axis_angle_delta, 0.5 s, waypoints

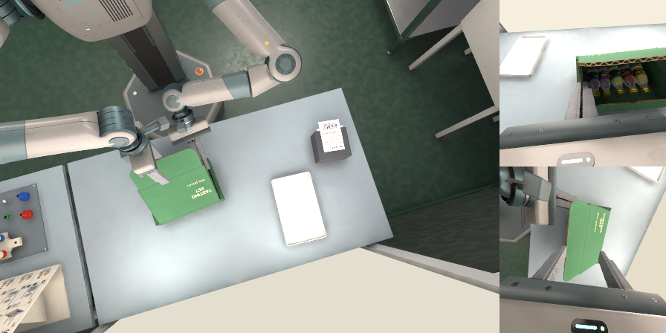R 591 -2 273, 21 0 -98, 98 2 21, 74. L 598 110 112, 75 2 -66, 6 -100 4, 2. Base. Camera 798 203 1132, -14 5 -99, 34 94 0

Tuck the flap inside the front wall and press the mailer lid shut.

right position: 0.5 0.2 -1.2; rotation: 0.97 -0.14 0.19 0.6
left position: 0.0 0.0 0.0; rotation: -0.64 0.49 0.59 0.4; gripper: 0.0
base: 0.0 0.0 0.0
